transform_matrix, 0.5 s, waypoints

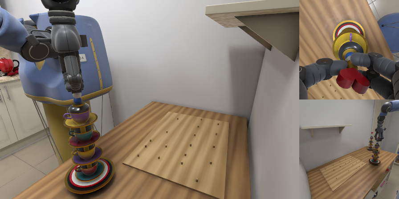R 532 -353 338, -1 1 -100, -86 51 1, 1, tips 0 -13 158, 15 11 159, -15 12 160. Base. Camera 955 -622 475, -50 79 -35, 85 53 -1
matrix: -0.514 -0.858 -0.008 0.532 -0.858 0.514 0.011 -0.353 -0.005 0.013 -1.000 0.338; gripper: 0.001; thumb: 0.000 -0.013 0.158; index: 0.015 0.011 0.159; middle: -0.015 0.012 0.160
base: 0.000 0.000 0.000

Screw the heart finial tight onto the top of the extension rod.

matrix: -0.996 -0.086 -0.003 0.528 -0.086 0.996 0.011 -0.354 0.002 0.011 -1.000 0.339; gripper: 0.000; thumb: 0.000 -0.002 0.151; index: 0.015 0.002 0.155; middle: -0.015 0.002 0.155
